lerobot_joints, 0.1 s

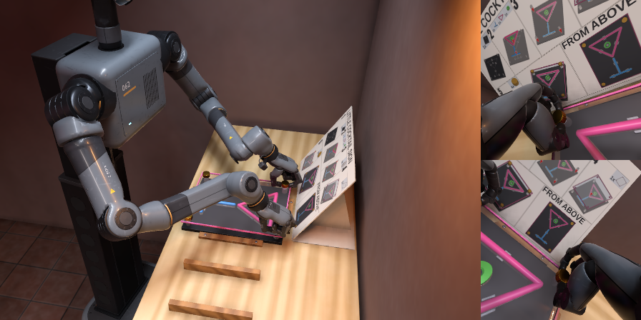R joints 32 29 -62 96 12 -62 58, 556 -7 36, -2 1 -100, 97 25 -2, 7, tips 16 30 106, 26 65 108, 6 44 69, -13 40 62. L joints 8 35 -41 108 -4 -82 79, 515 214 36, -1 0 -100, -86 -51 1, 9, tips 16 -28 107, 25 -63 108, 6 -44 72, -13 -40 63. Torso joints 784. Base. Camera 797 -937 1006, -29 75 -59, 93 37 1
{"right_j1.pos": 32.2, "right_j2.pos": 29.1, "right_j3.pos": -61.9, "right_j4.pos": 95.6, "right_j5.pos": 12.3, "right_j6.pos": -62.0, "right_j7.pos": 58.1, "right_grip.pos": 8, "right_thumb_x.pos": 15.9, "right_thumb_y.pos": 30.3, "right_thumb_z.pos": 106.5, "right_index_x.pos": 25.6, "right_index_y.pos": 64.6, "right_index_z.pos": 107.7, "right_middle_x.pos": 5.6, "right_middle_y.pos": 43.8, "right_middle_z.pos": 69.5, "right_ring_x.pos": -13.2, "right_ring_y.pos": 40.2, "right_ring_z.pos": 61.8, "left_j1.pos": 8.1, "left_j2.pos": 35.3, "left_j3.pos": -40.9, "left_j4.pos": 107.8, "left_j5.pos": -4.4, "left_j6.pos": -81.9, "left_j7.pos": 79.4, "left_grip.pos": 9, "left_thumb_x.pos": 16.3, "left_thumb_y.pos": -28.2, "left_thumb_z.pos": 106.7, "left_index_x.pos": 25.4, "left_index_y.pos": -62.8, "left_index_z.pos": 107.8, "left_middle_x.pos": 5.6, "left_middle_y.pos": -44.0, "left_middle_z.pos": 71.7, "left_ring_x.pos": -13.2, "left_ring_y.pos": -40.4, "left_ring_z.pos": 63.3, "t1.pos": 784.3, "forward.pos": 0.0, "left.pos": 0.0, "turn_left.pos": 0.0}

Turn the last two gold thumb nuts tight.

{"right_j1.pos": 29.5, "right_j2.pos": 18.0, "right_j3.pos": -59.2, "right_j4.pos": 89.5, "right_j5.pos": -1.8, "right_j6.pos": -79.8, "right_j7.pos": 80.3, "right_grip.pos": 0, "right_thumb_x.pos": 19.1, "right_thumb_y.pos": 41.0, "right_thumb_z.pos": 102.2, "right_index_x.pos": 24.6, "right_index_y.pos": 52.9, "right_index_z.pos": 102.5, "right_middle_x.pos": 5.6, "right_middle_y.pos": 43.8, "right_middle_z.pos": 66.4, "right_ring_x.pos": -13.2, "right_ring_y.pos": 40.2, "right_ring_z.pos": 58.8, "left_j1.pos": 7.7, "left_j2.pos": 47.9, "left_j3.pos": -42.0, "left_j4.pos": 111.9, "left_j5.pos": 8.8, "left_j6.pos": -61.1, "left_j7.pos": 59.0, "left_grip.pos": 0, "left_thumb_x.pos": 18.9, "left_thumb_y.pos": -40.7, "left_thumb_z.pos": 102.7, "left_index_x.pos": 24.4, "left_index_y.pos": -51.8, "left_index_z.pos": 102.8, "left_middle_x.pos": 5.6, "left_middle_y.pos": -44.0, "left_middle_z.pos": 69.3, "left_ring_x.pos": -13.2, "left_ring_y.pos": -40.4, "left_ring_z.pos": 61.0, "t1.pos": 784.3, "forward.pos": -0.1, "left.pos": 0.0, "turn_left.pos": 0.0}
